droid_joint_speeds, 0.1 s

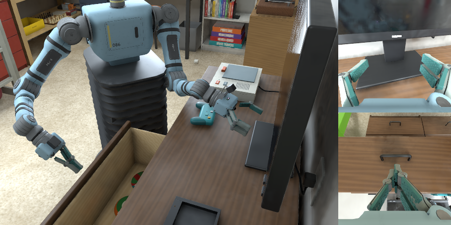R joints 1 47 90 87 -58 -56, 434 -322 170, 54 54 -64, -71 71 0, 0. L joints 31 -7 85 -48 -52 -142, 629 289 319, 82 51 -26, 53 -85 0, 120. Torso joints 225. Camera 1260 -308 939, -75 32 -58, 40 91 -1

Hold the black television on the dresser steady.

[0.01, -0.03, -0.04, -0.01, -0.01, -0.04, 1.00, -0.02, 0.00, -0.04, -0.03, 0.04, 0.05, 0.00, 0.010]
